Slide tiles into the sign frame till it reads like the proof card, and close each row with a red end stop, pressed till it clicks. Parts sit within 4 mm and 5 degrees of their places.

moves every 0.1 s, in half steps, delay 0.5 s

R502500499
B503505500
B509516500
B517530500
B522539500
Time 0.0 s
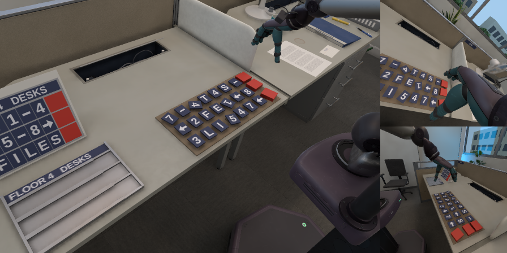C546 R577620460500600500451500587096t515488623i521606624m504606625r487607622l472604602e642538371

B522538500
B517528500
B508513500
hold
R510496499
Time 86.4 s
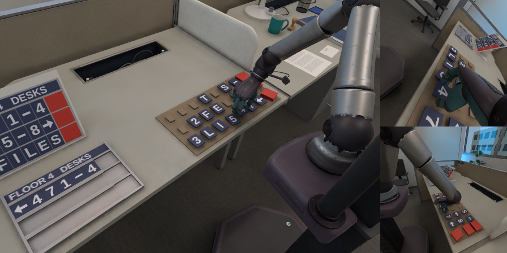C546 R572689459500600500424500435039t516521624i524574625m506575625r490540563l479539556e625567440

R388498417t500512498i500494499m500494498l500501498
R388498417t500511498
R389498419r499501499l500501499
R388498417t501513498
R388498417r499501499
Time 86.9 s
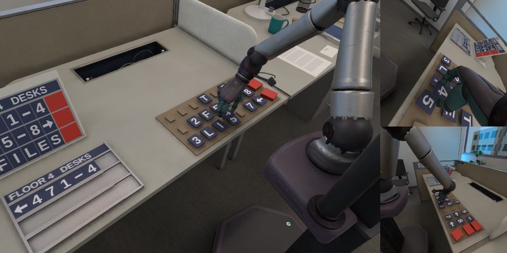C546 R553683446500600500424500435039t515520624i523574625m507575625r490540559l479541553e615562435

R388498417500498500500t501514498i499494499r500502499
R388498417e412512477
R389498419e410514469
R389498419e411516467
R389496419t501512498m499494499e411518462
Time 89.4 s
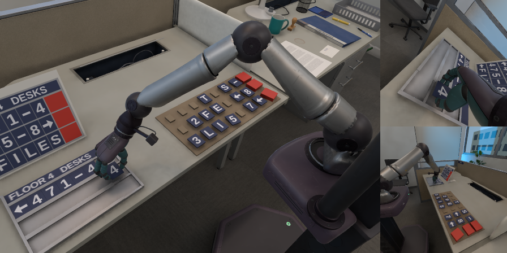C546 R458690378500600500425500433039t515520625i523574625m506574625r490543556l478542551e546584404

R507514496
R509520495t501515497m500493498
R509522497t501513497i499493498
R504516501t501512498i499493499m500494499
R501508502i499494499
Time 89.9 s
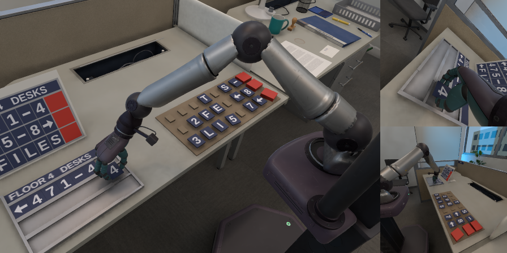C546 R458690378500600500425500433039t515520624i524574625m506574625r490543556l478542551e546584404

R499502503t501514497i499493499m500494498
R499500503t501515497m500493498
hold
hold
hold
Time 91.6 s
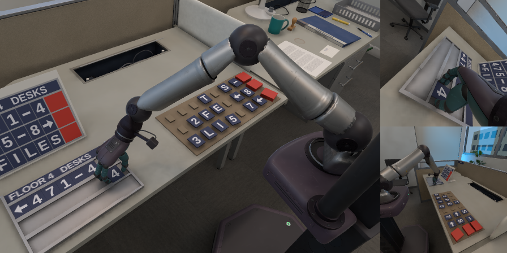C546 R458694378500600500426500433047t516516625i523578625m507578625r490543556l478542551e545586405

Rr500500502
Rr500500502
Rl500500502
Rr500499501
Rr500499501
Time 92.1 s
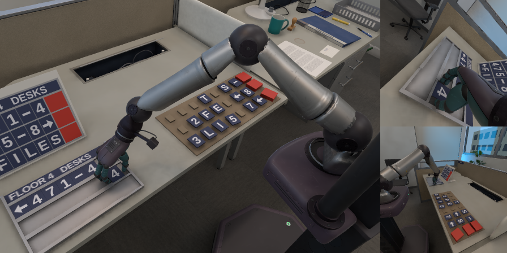C546 R458694378500600500426500433048t516515625i523578625m507578625r490541563l478540556e545586405

Rl501499501
hold
R497496499497498505500
R487496498492498509500
R473494490488498515500
R463494477484500516500
R456494464488500515500
R453496455
R456498456
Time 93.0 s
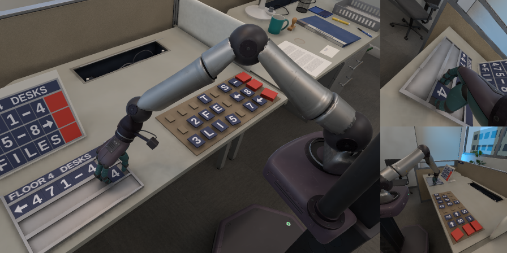C546 R458694378500600500426500433048t515515625i523578625m507578625r490540566l479539560e545586405

R465498463
R478498478
R490498489498500501500t501501500
hold
hold
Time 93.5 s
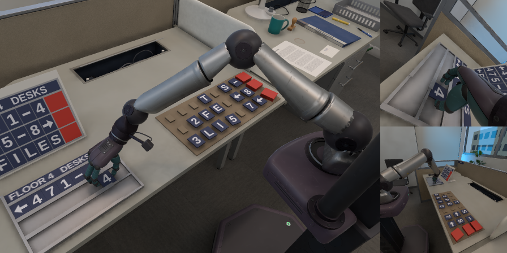C546 R450693373491599492427488433048t515515625i523578625m507578625r490540566l479539560e543593409

hold
R505488503t500501499
R511474507
R525454517
R544442530502500499500t500499500
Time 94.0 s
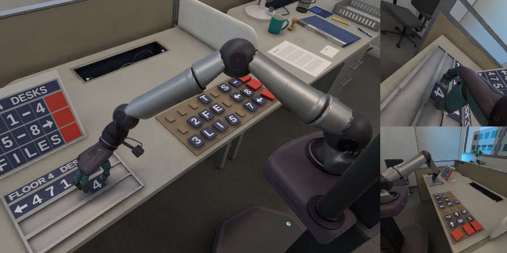C546 R445693368491599491427487433048t515515625i523578625m507578625r490540566l479539560e540596404

R566444547503500497500e548428524
R585456560504500494500
R600474572504500494500
R608488576504500494500
R611496581504500494500
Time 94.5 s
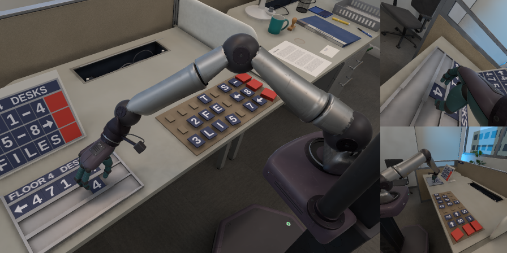C546 R447688369490599491427487433047t515516624i523578625m507578625r490540566l479539560e542593405

R611498581506500494500
R611498581506500494500
R611498579506500494500e568462534
R611498579504500492500e570464532
R611500579504500492500e570468527
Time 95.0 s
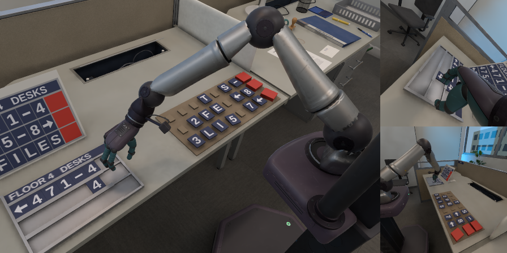C546 R466682383493600494427491433048t515515624i523578625m507578625r490540566l479539560e554578413

R613500580e573472528
R613500580503500495500e575474528
R611498581
R611498581
R611498581
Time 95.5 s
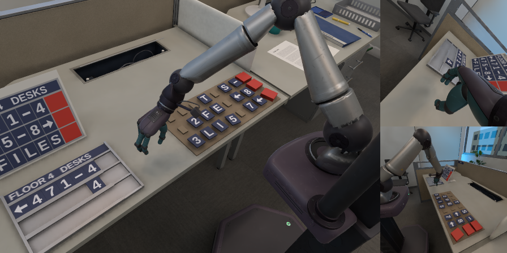C546 R489681401497600498426497433048t515515624i523578625m507578625r490540566l479539560e570570423

R613498580
R613500578
R613500580e571490512
R611500581e566492508
R611500581
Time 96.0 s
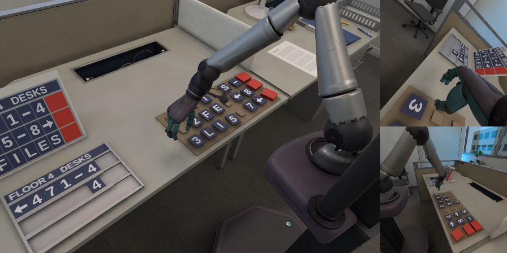C546 R512682418500600500426499433048t515515624i523578625m507578625r490540566l479539560e586565430

R611500581
R611498581
R611498581
R611500579
R611500579
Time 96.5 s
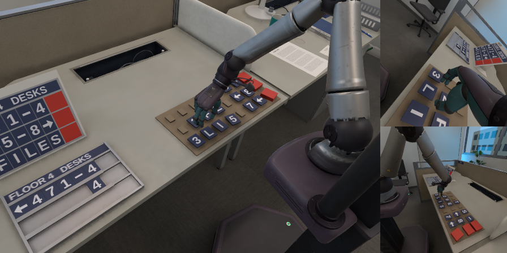C546 R535682435500600500426499433048t515515624i523578625m507578625r490540566l479539560e603562434

R611500579e546510510
R608500578e539512510
R600502572
R585504560
R569508549
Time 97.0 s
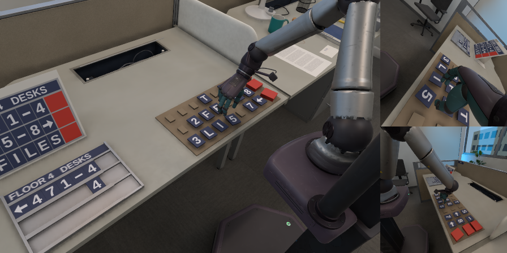C546 R559682453500600500426499433048t515515624i523578625m507578625r490540566l479539560e617563435

R549512534
R530516521
R516518509
R507516502
R502510499
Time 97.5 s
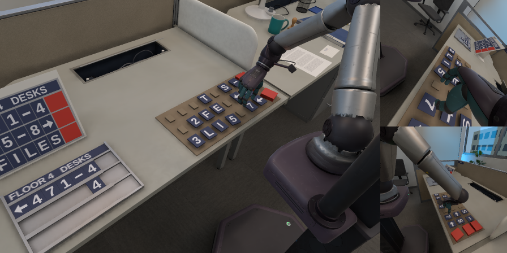C546 R580682468500600499426499433048t515515624i523578625m507578625r490540566l479539560e626566438

hold
hold
hold
hold
hold
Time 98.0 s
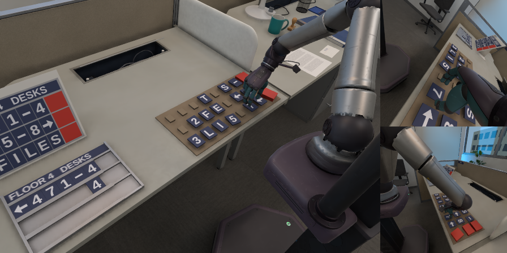C546 R585686472500600499426500432048t515515624i523578625m507578625r490540566l479539560e628569440

R499500498
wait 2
R497512499500502500500
R497524499
R497532499500504500500
R499530498
R499524498
R499516498
hold
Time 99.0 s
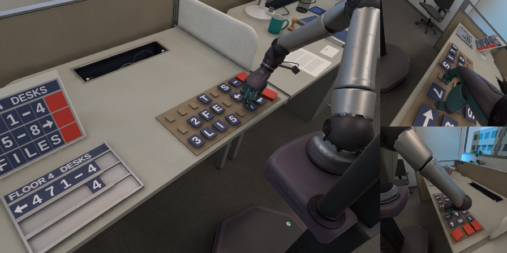C546 R585687472500600499426500433048t515515624i523578625m507578625r490540566l479539560e628570441

hold
hold
Rt500505500i500495500m500495500
R502498499
Ri500495500m500495500
